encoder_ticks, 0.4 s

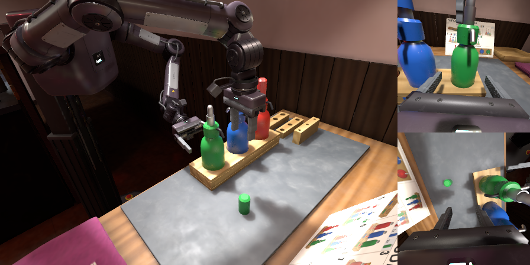R joints 113 22 -133 63 -69 34 90, 622 -251 239, 0 0 -100, -62 78 0, 56. L joints 63 20 -123 93 41 -24 -115, 488 -134 116, 64 -74 -21, -76 -65 0, 104. Torso joints 785. Base. Camera 582 -803 585, -13 84 -53, 99 10 -8
3338,2303,532,2763,1264,2435,3073,56,2760,2280,645,3107,2513,1781,735,104,785,0,0,2048

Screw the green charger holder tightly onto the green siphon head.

3208,2364,582,2679,1280,2353,2845,56,2763,2282,646,3111,2512,1780,735,104,784,0,0,2048
